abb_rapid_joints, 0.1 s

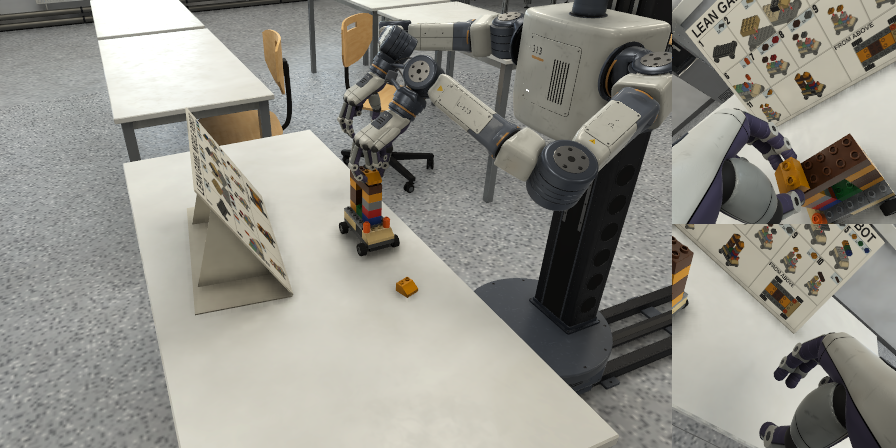R joints 77 58 -72 126 55 -85 66, 508 -210 924, 0 0 -100, 100 -2 0, 43, tips 15 17 124, 24 76 126, 7 76 125, -10 40 66, -21 39 60. L joints 72 21 -63 98 40 -96 63, 604 37 935, 2 -1 -100, -100 -1 -1, 25, tips 15 -26 124, 24 -67 125, 6 -67 125, -11 -43 56, -22 -42 51. Torso joints 601. Base. Camera 1066 959 1455, -32 -78 -53, -92 39 -2
T_ROB_R: MoveAbsJ [77.0,58.4,-71.6,126.0,54.9,-84.7,66.0], vmax, fine, tool0;
T_ROB_R: g_MoveTo 43.4;
T_ROB_R: Set_thumb [14.7,17.4,124.4];
T_ROB_R: Set_index [23.8,75.8,125.8];
T_ROB_R: Set_middle [6.5,75.8,125.4];
T_ROB_R: Set_ring [-9.7,40.3,65.9];
T_ROB_R: Set_little [-21.1,39.0,59.6];
T_ROB_L: MoveAbsJ [72.3,20.6,-63.0,98.2,39.8,-96.4,62.7], vmax, fine, tool0;
T_ROB_L: g_MoveTo 25.2;
T_ROB_L: Set_thumb [15.1,-26.5,124.0];
T_ROB_L: Set_index [24.1,-66.5,125.0];
T_ROB_L: Set_middle [6.4,-66.9,124.8];
T_ROB_L: Set_ring [-10.5,-42.6,56.1];
T_ROB_L: Set_little [-22.1,-42.1,51.0];
Set_torso [601.0];
Set_base [0.0,0.0,0.0];

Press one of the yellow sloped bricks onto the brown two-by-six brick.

T_ROB_R: MoveAbsJ [77.0,58.1,-71.6,125.5,54.9,-84.6,65.7], vmax, fine, tool0;
T_ROB_R: g_MoveTo 43.5;
T_ROB_R: Set_thumb [14.8,16.7,124.4];
T_ROB_R: Set_middle [6.5,76.2,125.4];
T_ROB_R: Set_ring [-9.8,40.3,65.5];
T_ROB_R: Set_little [-20.9,38.9,59.6];
T_ROB_L: MoveAbsJ [71.2,20.7,-63.7,97.5,39.4,-95.5,62.6], vmax, fine, tool0;
T_ROB_L: g_MoveTo 10.5;
T_ROB_L: Set_thumb [18.4,-59.0,111.1];
T_ROB_L: Set_index [21.7,-49.1,119.3];
T_ROB_L: Set_middle [5.5,-50.3,118.3];
T_ROB_L: Set_ring [-10.7,-42.8,55.8];
T_ROB_L: Set_little [-21.5,-41.3,50.6];
Set_base [-0.1,0.0,0.0];
